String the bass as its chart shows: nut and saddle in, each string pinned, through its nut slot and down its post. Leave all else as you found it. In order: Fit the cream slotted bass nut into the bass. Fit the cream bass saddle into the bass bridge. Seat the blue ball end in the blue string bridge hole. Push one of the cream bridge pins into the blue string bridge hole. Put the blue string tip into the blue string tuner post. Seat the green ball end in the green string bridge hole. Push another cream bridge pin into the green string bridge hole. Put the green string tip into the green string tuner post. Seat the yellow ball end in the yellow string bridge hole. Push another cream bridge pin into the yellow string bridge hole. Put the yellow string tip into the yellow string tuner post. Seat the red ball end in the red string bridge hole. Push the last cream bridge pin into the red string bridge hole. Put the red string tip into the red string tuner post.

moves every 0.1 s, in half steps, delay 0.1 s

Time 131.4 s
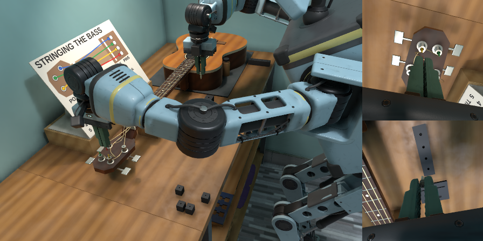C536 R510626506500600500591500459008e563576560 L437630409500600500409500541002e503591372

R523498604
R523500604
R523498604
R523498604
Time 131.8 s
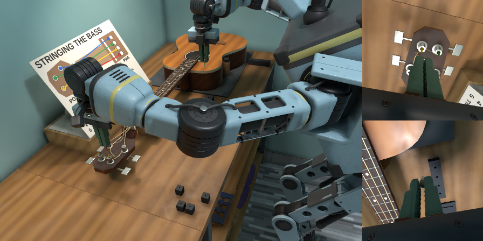C536 R515625529500600500591500459008e575578575 L437630409500600500409500541002e503591372

R523498604e558504546
R523498604e559504541
R523498604e554510537
R523498604e553510533
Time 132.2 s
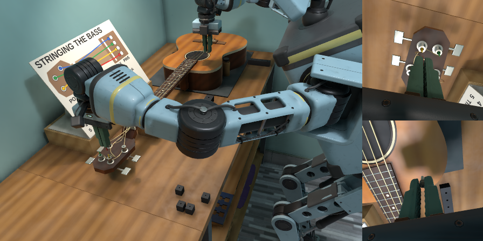C536 R521624555500600500591500459008e591580588 L437630409500600500409500541002e503591372

R523498604e550508528
R523498604
R523498602
R521496603
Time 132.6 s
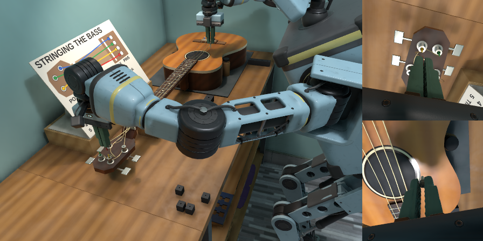C536 R526624579500600500591500459008e601582594 L437630409500600500409500541002e503592372

R523498604
R523500604
R523498602
R521498598e511498504
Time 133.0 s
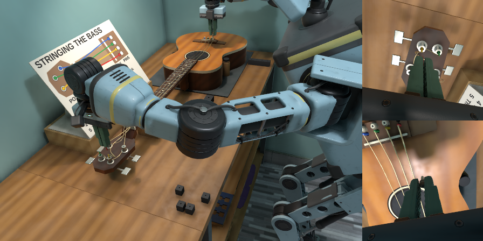C536 R531624602500600500591500459008e607584596 L437630409500600500409500541002e503592372

R519500588e505498502
R514510568500500500500e498500501
R511522548e503508501
R505522524
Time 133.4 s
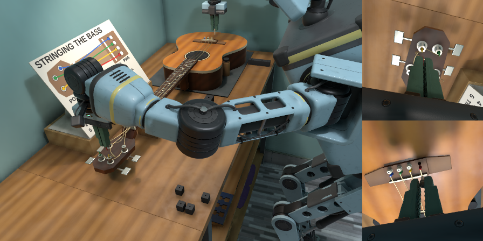C536 R534625617500600499591500459008e607584596 L437630409500600500409500541002e503591372

R501520506
R500512500
hold
hold
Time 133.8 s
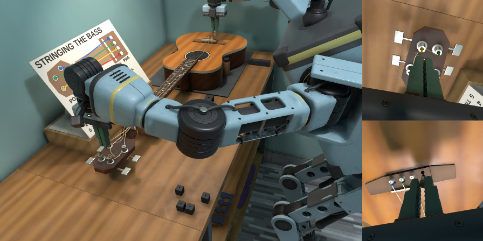C536 R534629619500600500591500459008e608586597 L437630409500600500409500541002e503592372

hold
R500510500
R500522500
R500526500
R500524500
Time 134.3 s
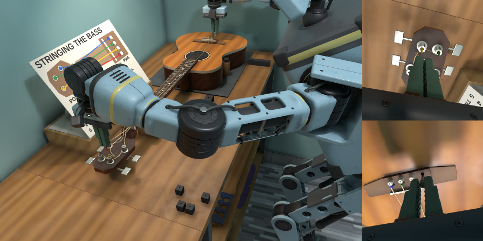C536 R534631619500600500591500459008e608587597 L437630409500600500409500541002e503592372

R500524500
R500526500
R500530500
R499528498
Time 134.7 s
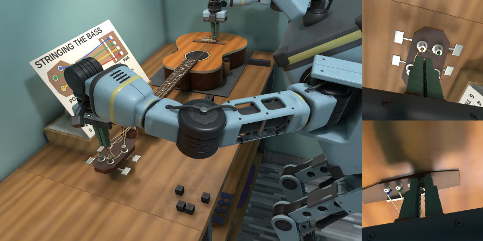C536 R534636619500600500591500459008e609589598 L437630409500600500409500541002e503592372

R500526500
hold
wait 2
R500508500
R500500500499498498510 L499502503
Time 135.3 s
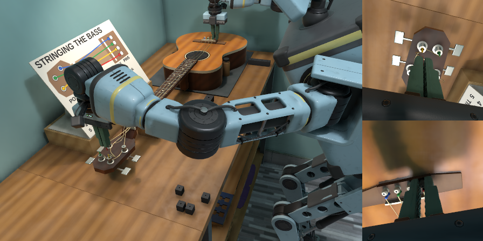C536 R534638619499600500591501459008e609590598 L438630409500600500409500541002e503592372

R500500500499498498503 L502506508
R497498499 L507510515
R497496499 L508514518
R497492499 L508516518
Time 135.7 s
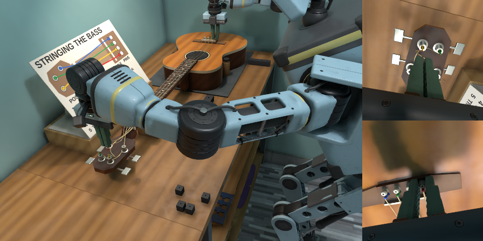C536 R535638619501600500592499460011e609590598 L438631411500600500409500541002e503592372

L508516518
R500496500 L508516518
L509510520
L512506521
